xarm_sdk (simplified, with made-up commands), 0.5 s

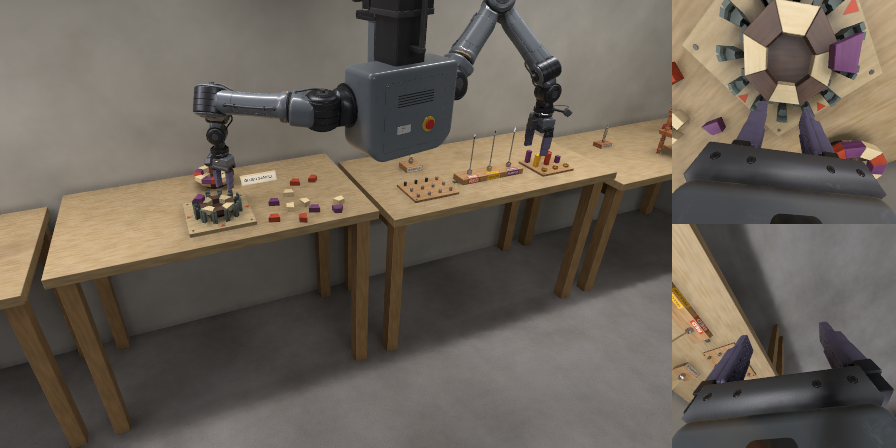R -111 -576 1108, 0 0 -100, -94 34 0, 94. L 507 431 969, 0 1 -100, 85 52 1, 46. Base. Camera -1149 907 1782, 74 -44 -51, -52 -86 -2
right.set_servo_cartesian([-111.3, -576.4, 1107.7, -179.9, -0.2, -109.6])
right.set_gripper_position(849)
left.set_servo_cartesian([507.2, 431.1, 969.3, 179.6, -0.1, 121.4])
left.set_gripper_position(415)
base.move(0.0, 0.0, 0.0)

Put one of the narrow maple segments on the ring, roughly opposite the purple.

right.set_servo_cartesian([-111.2, -576.4, 1107.7, -179.8, -0.1, -109.6])
left.set_servo_cartesian([496.0, 312.6, 967.6, 179.9, -0.1, 99.8])
